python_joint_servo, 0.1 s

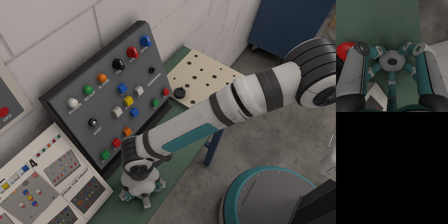R joints -44 65 65 0 50 -63, 541 470 -4, 0 0 -100, -29 96 0, 52, tips 0 -34 146, 33 -11 146, 20 28 146, -20 28 146, -32 -10 146. Torso joints 774. Base. Camera 341 665 831, 30 -47 -83, -82 -58 4
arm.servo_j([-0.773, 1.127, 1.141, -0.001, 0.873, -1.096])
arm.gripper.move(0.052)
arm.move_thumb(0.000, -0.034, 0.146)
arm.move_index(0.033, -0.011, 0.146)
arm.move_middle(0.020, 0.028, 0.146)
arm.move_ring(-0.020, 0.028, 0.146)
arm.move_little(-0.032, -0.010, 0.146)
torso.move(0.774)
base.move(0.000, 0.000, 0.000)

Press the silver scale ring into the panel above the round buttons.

arm.servo_j([-0.774, 1.133, 1.140, -0.002, 0.868, -1.095])
arm.gripper.move(0.037)
arm.move_thumb(0.000, -0.030, 0.145)
arm.move_index(0.028, -0.009, 0.144)
arm.move_middle(0.017, 0.023, 0.144)
arm.move_ring(-0.016, 0.023, 0.144)
arm.move_little(-0.026, -0.008, 0.144)
